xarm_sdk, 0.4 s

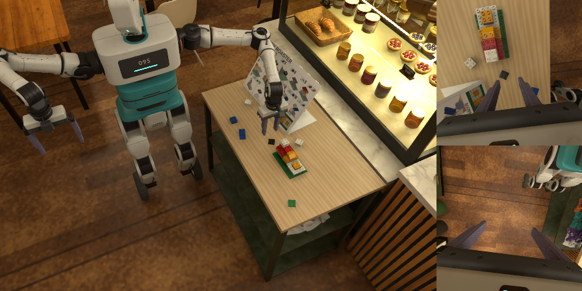R 366 -392 1150, 0 0 -100, 0 100 0, 128. L 441 461 896, 1 1 -100, 2 -100 -1, 52. Base. Camera 1301 -148 2146, -56 22 -80, 39 92 -2
right.set_servo_cartesian([365.8, -391.9, 1150.0, 180.0, 0.0, 179.9])
right.set_gripper_position(850)
left.set_servo_cartesian([440.7, 461.2, 896.0, -179.4, -0.4, 0.9])
left.set_gripper_position(343)
base.move(0.0, 0.0, 0.0)

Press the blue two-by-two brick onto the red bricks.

right.set_servo_cartesian([365.8, -391.9, 1150.2, 180.0, 0.0, 179.9])
left.set_servo_cartesian([356.6, 422.2, 876.7, -179.8, 0.0, -0.2])
base.move(0.1, 0.0, 0.0)
